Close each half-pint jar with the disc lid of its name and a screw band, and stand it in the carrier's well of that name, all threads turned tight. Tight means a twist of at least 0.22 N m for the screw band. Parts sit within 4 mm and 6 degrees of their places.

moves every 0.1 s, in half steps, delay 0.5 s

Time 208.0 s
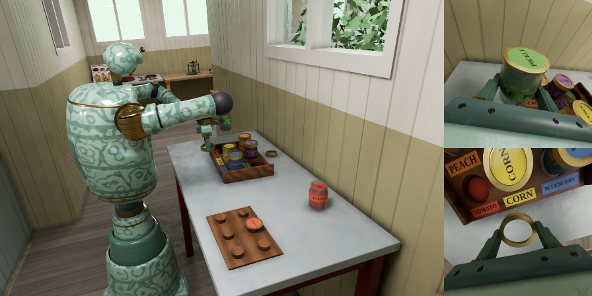C523 R475636573501600504518504402070e496565504 L500624625593534511511500401067e396579659

R553420509504488498500 L504496419500516500500
R544436508505490496500 L503496417499518498500
R533464506505490496500 L503498417499518498500
R522492502504492498500 L504496419500518500500
R511512500 L503496423500518500500
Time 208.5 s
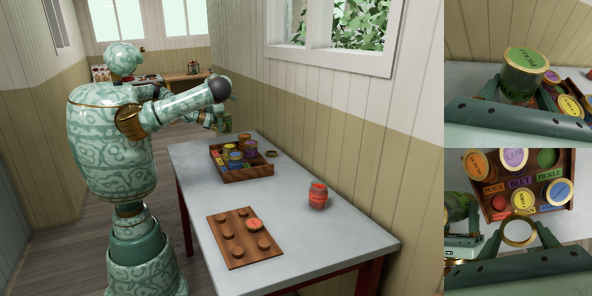C523 R490612576502600509528508404070e495551499 L502624613594534502502500400067e400579658

R504518500 L504496429500516500500
R498514501 L502498441500512500500e530496477
L500496452499510498500e523494482
L499496470499506498500e513498488
L500496483500504500500e508500493
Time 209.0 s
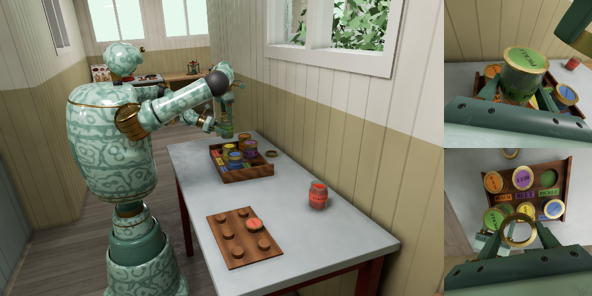C523 R500602578503599512537510408070e493546498 L503623591593534487487500401067e409581652

R497500499 L499498492
hold
hold
hold
hold
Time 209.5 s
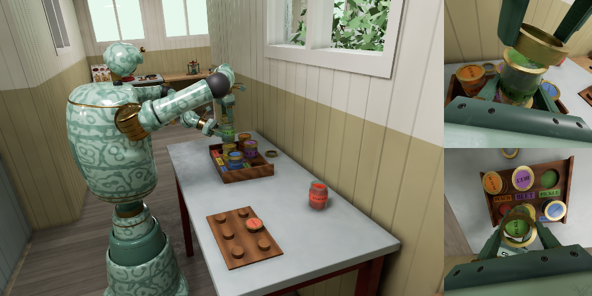C523 R500604578503599512537510408070e494547498 L504623579592534479478500403067e415580646

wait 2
R499506498498500501500
R497512497496500502500
R497514497
R499510498
R501504502
R500500504
R499500507497500499500
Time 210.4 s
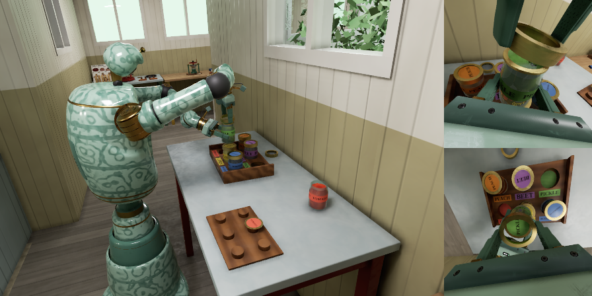C523 R500605578503599512537510407070e494548498 L504623578591534478477500403067e416580646

R498502505494500500500
R499502503488500503500
R499504498484500504500
R498508496488500503500
R497510497493502503500
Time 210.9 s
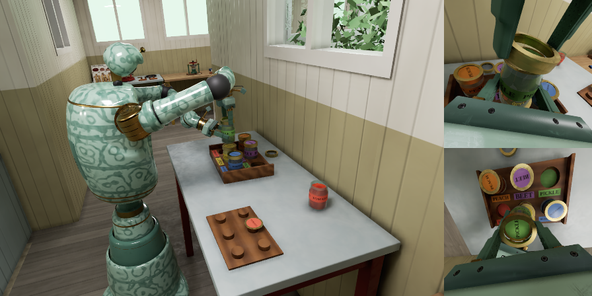C523 R500607578502599510537509407070e494549499 L504623578591535478477500403067e416580646

R497506497496514502500
R497502499498534501500
R497500499500566500500 L499496498
R498500501500594500500
R497500499500608500500
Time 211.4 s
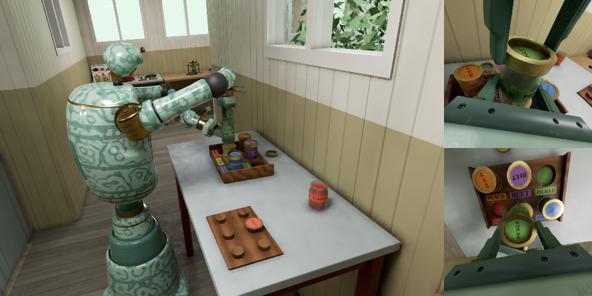C523 R500609578500600501536501407070e492548505 L504623578591534478477500403067e416580646

R498500501498610501500
R498502501498610501500e504514500
R498502501500610500500
R497500499499612498500
R497502499498612501500
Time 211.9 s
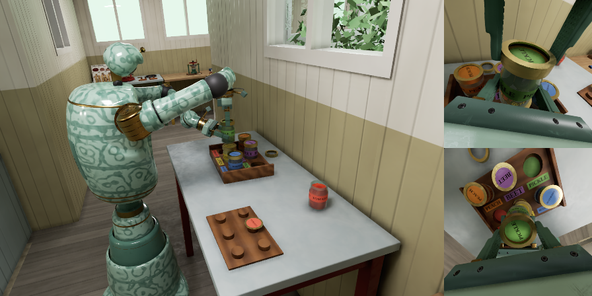C523 R500610578499600499492499400069e492549506 L504624578591534478477500403067e416581646

R498500501500610500500
R498500501500610500500
R498500501498610501500
R498502501498610501500e504520500
R498502501499610498500
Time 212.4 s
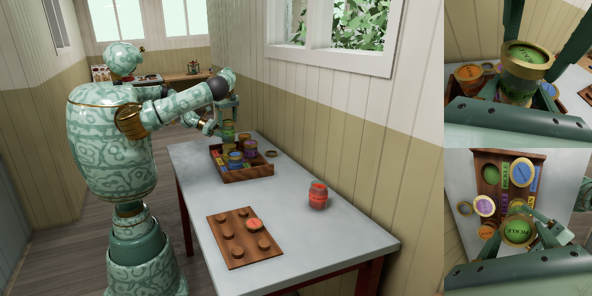C523 R500610578499600499411499454069e493551506 L504624578591534478477499403067e416580646

R498502501499612498500
R499500498500612500500
R499500498500610500500
R500502500498610501500
R498502501498612501500
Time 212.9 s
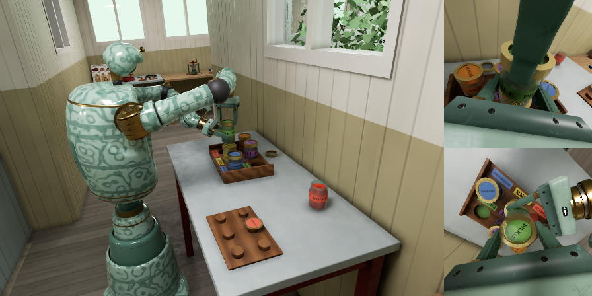C523 R500610578499600499413499550069e494554506 L504624578591535478477499403067e416580646

R498502501500612500500
R500500500499610498500
R499502498500610500500
R500502500500610500500
R500502500497610499500e502524504
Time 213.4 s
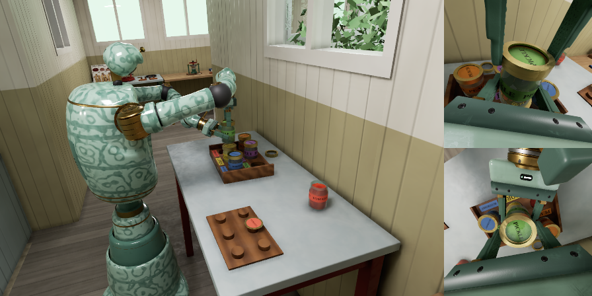C523 R500610578499600499496500600069e495558505 L504624578591535478477500403067e416580646

R500502500497608499500
R499502498499590498500
R499502498500566500500
R499502498500536500500
hold
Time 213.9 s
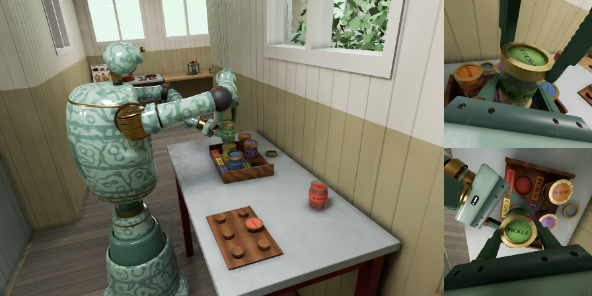C523 R500610578499600500583501556069e495562505 L504624578591535478477500403067e416580646

hold
hold
R499502498500500500513
hold
hold
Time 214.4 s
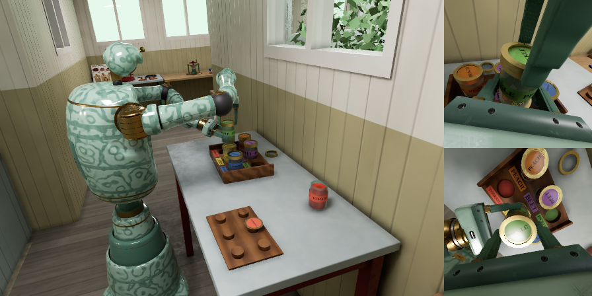C523 R500611578499600500599501489069e496566506 L504624578591535478477500403067e416580646

R498498501
R498498501502486499500
R497498499502464499500
R499498498500438500500
R498496501500412500500
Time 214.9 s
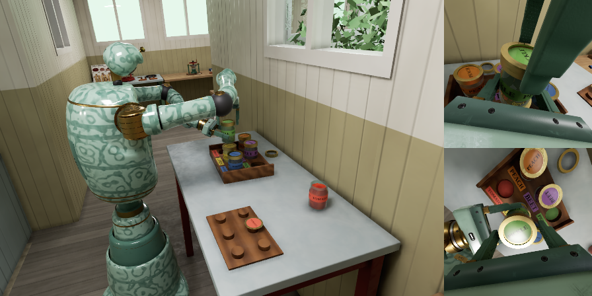C523 R500611578499600499599501488082e496566506 L504623578591534478477500403067e416580646

R498498501502398499500
R497498499503394501500
R499498498503394501500
R500498500502394499500
R498498501502392499500
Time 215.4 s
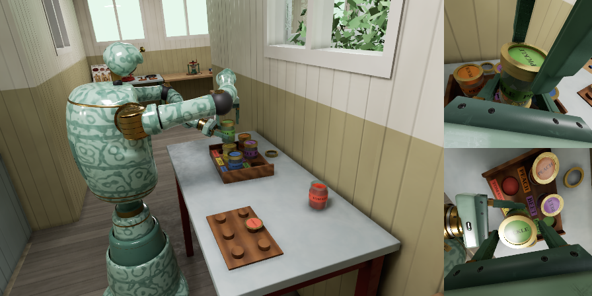C523 R500611578499600499598501521082e496565506 L504623578591534478477500403067e416580646

R497498499503392501500
R497498499503394501500
R499498498502392499500
R498498501502392499500
R497498499503394501500
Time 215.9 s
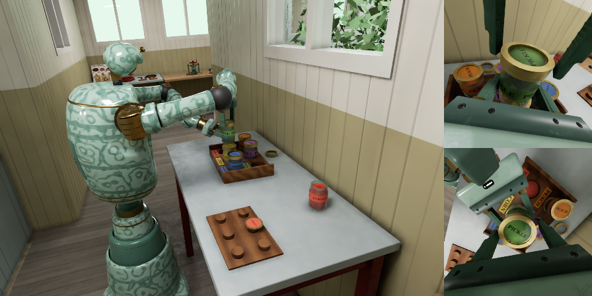C523 R500611578499600499537501593082e495560505 L504623578591535478477500403067e416580646

R497498499503394501500
R499498498502392499500
R498498501502392499500
R498498501502392499500
R499498498503394501500
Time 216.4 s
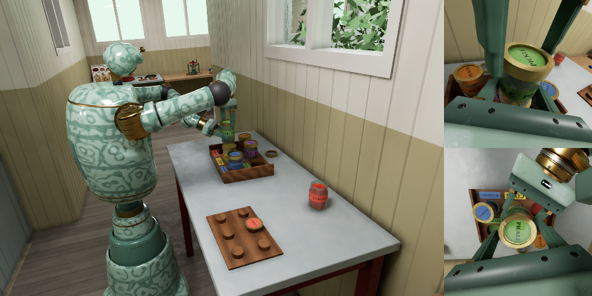C523 R500611578499600499444500583082e494556506 L504623578591534478477500403067e416580646

R499500498503394501500
R500498500502392499500
R498498501502392499500
R497498499502392499500
R497498499500392500500
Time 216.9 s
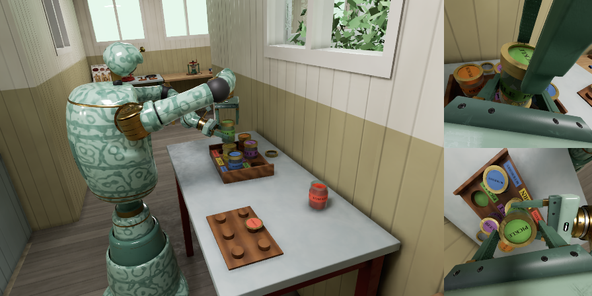C523 R500611578499600499400499499082e493553506 L504623578591534478477500403067e416580646

R499498498500394500500
R500498500503394501500
R498498501503402501500
R499498498502422499500
R499500498500450500500
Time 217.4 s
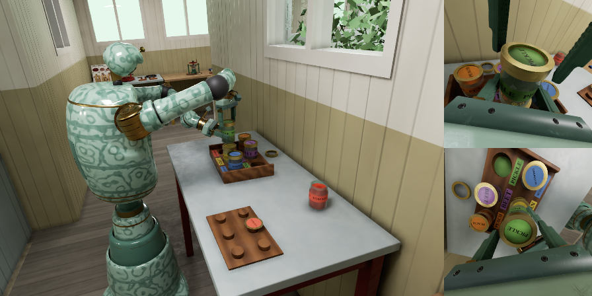C523 R500611578499600499446499416082e493551506 L504623578591534478477500403067e416580646

R497500499500478500500
R497498499500494500500
hold
R500498500500500500481
hold
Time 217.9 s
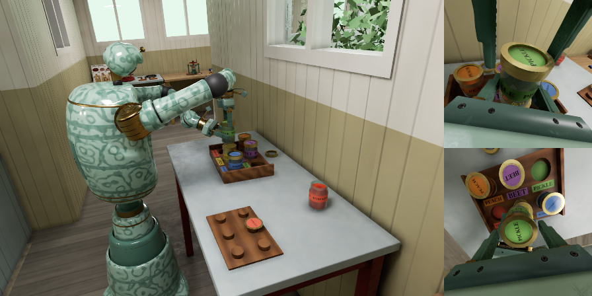C523 R500611578500600499526500403082e492549506 L504623578591534478477500403067e416580646

R497500499
hold
R497498499500514500500
R498498501500536500493
R498500501500562500504e504512500
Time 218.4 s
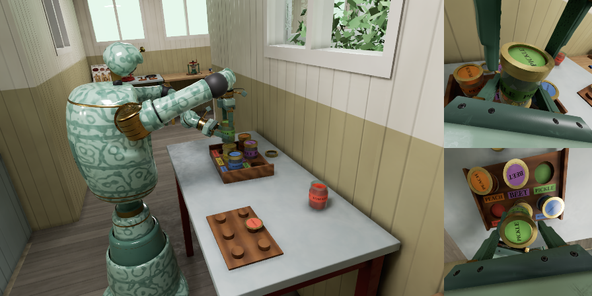C523 R500611578499600499531499405070e492549506 L504623578591535478477500403067e416580646

R497500499498586501500
R497500499498600501500
R497500499500604500500
R498500501500606500500
R498500501498606501500
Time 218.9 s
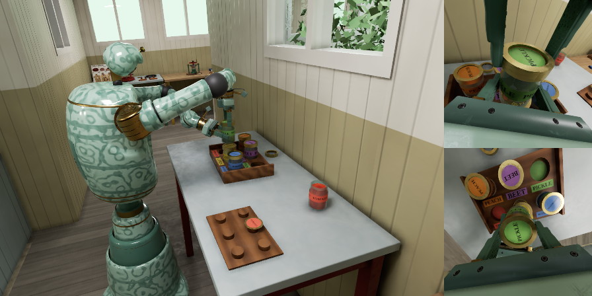C523 R500611578500600499514499401070e492549506 L504623578591534478477500403067e416580646

R498500501498606501500
R498500501497606499500
R497500499497606499500
R497500499500606500500
R498500501500606500500
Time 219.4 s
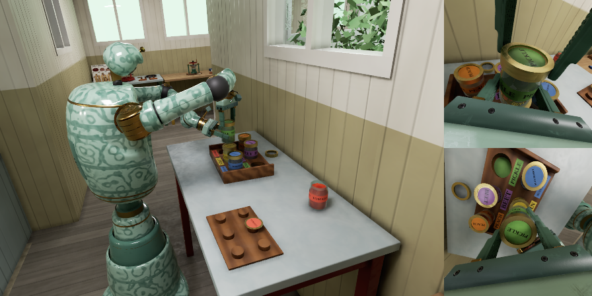C523 R500611578499600499430499428070e493551506 L504623578591535478477499403067e416580646

R498500501498604501500
R498500501498596501500e504520500
R498500501500584500500
R500500500500562500500
R500500500500542500500
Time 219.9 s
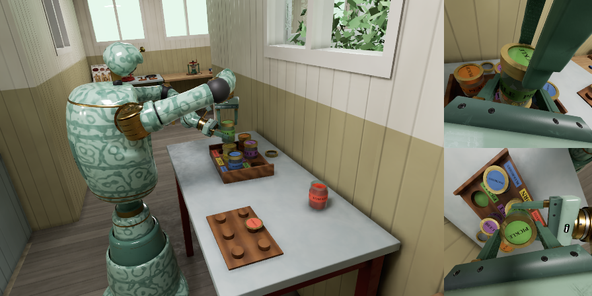C523 R500611578499600499402499517070e494553505 L504624578591535478477499403067e416580646

R498500501500528500500
R498500501500522500500
R497500499501518502500
R497500499501514502500
hold
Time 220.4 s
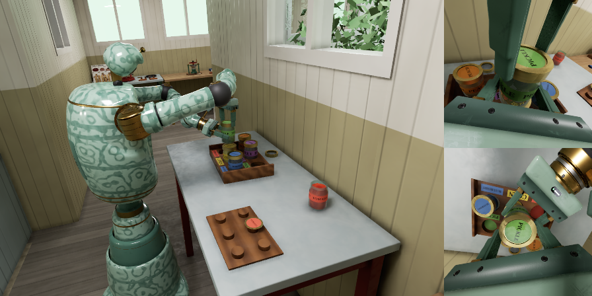C523 R500611578499600499438500578070e494557505 L504624578591535477476500403067e416580646

hold
R496500500500506500490 L501498502500496500533
hold
hold
L497500499500496500500
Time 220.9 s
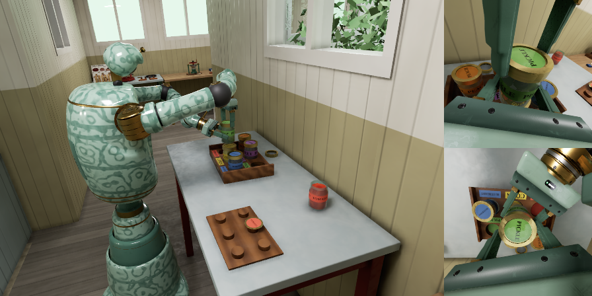C523 R500611578499600499448500586070e495557505 L504623578591534476475500403067e416580646

R502494499
R513494495
R528494489
R554492474502496499500
R573486457502492499500
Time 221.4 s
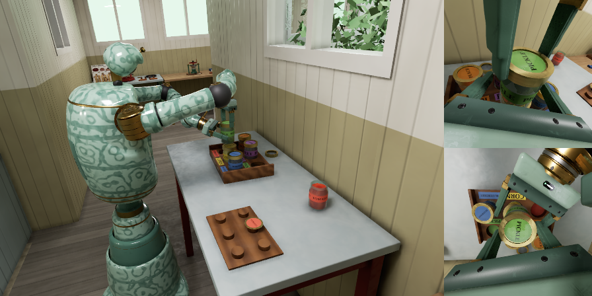C523 R500612578498600499451500587070e495558505 L504623578591534477476500403100e416580646

R582484441502488499500 L499500498
R582486432501484497500
R582496430501480497500
R577514434499480498500
R556538451499482498500
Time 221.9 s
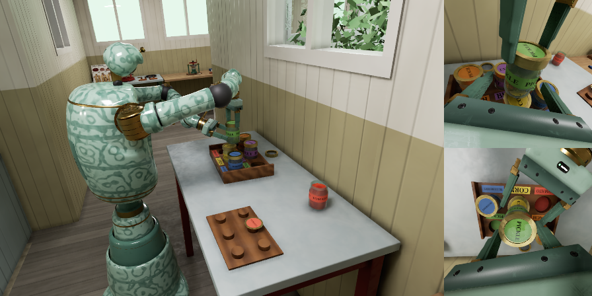C523 R509611575499600500449499586070e495557503 L504623578591534478477500403100e416580646

R533554469501486497500
R514546486500492500500
R502528495500496500500
R498512501
hold
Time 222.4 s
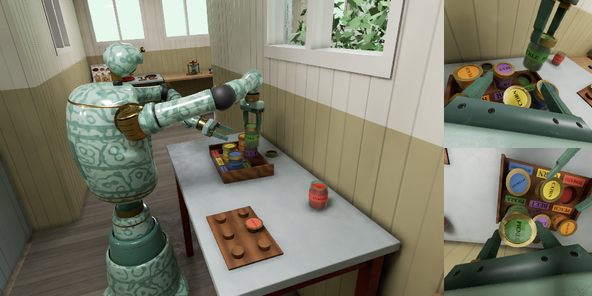C523 R530612558499600500436500577070e497557493 L504623578591534478477500403100e416580646

hold
hold
hold
hold
hold
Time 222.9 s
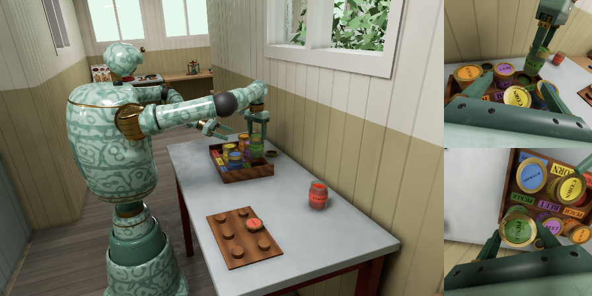C523 R533622555500600500432500573070e499562490 L504623578591534478477500403100e416580646

hold
R499506503
R500518504
R503534507
R505542507498500501500
R504544505
R501540502
R500538500
R499538498
R498528501
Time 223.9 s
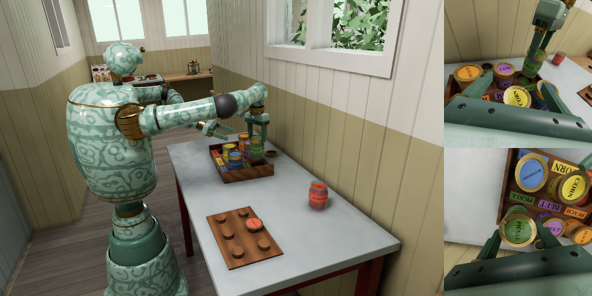C523 R534626556500600501432500573070e499565492 L504623578591534478477500403100e416580646

R497518499
R497506499
R499502498
hold
R498496501
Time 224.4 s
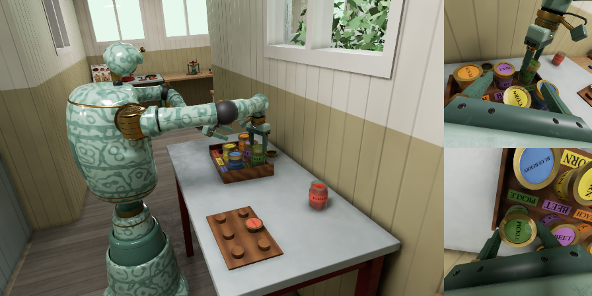C523 R534638557500600500432500573070e499572494 L504623578591534478477500403100e416580646

hold
hold
hold
R499498498500500500514
hold
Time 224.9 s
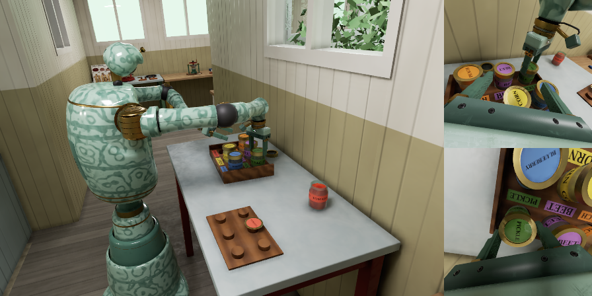C523 R534641557500600500432500573070e499573494 L504623578591534478477500403100e416580646

hold
hold
R498494501
R498480501
R495462498500498500494
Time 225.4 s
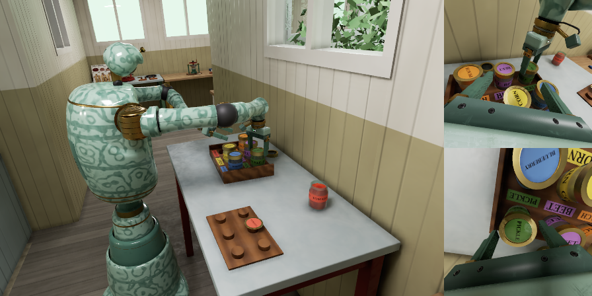C523 R534641557500600500432500573084e499573494 L504623578591534478477500403100e416580646

R489448489500496500500
R476438473500492500500
R458440450500488500500
R442444431500484500500
R432452424500484500500
R432460424501486502500
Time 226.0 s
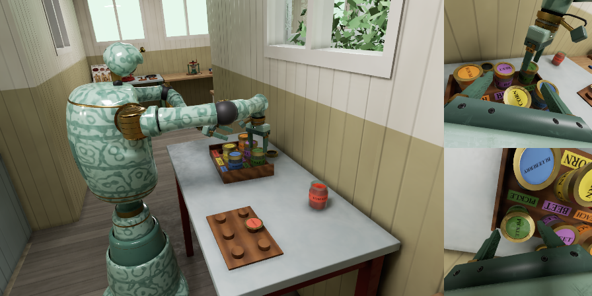C523 R534636557500600500431500573078e499571494 L504623578591534478477500403100e416580646

R440468432501486502500
R451476444499490503500
R468484463498494501500
R481490480498496501500
R490496491
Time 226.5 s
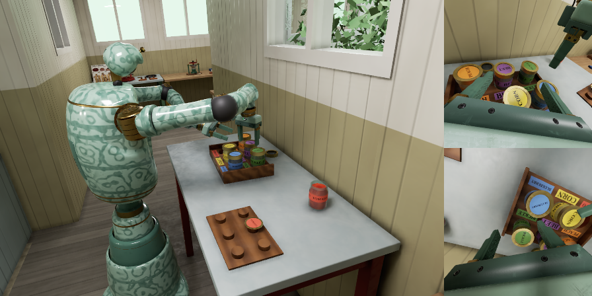C523 R521621542501600500423500564078e498562475 L504623578591534478477500403100e416580646

R496498495
hold
hold
hold
hold
